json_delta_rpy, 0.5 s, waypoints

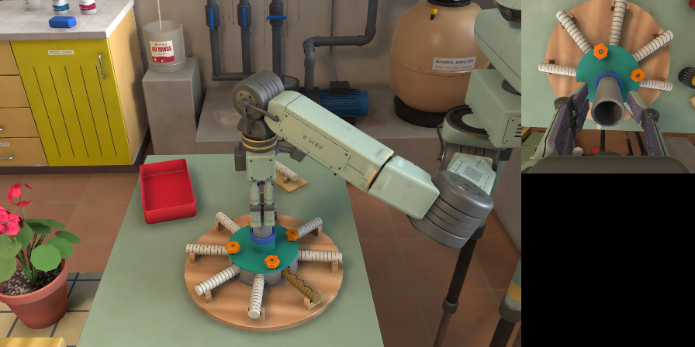R 673 157 167, 0 -1 -100, 9 -100 1, 58. Base. Camera 626 929 775, 5 -83 -56, -100 -4 -2

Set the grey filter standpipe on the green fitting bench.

{"arm": {"position": {"x": 0.0, "y": 0.0, "z": 0.3}, "grip": 0.24}, "base": {"forward": -0.3, "left": -0.1, "turn_left": 0.0}}
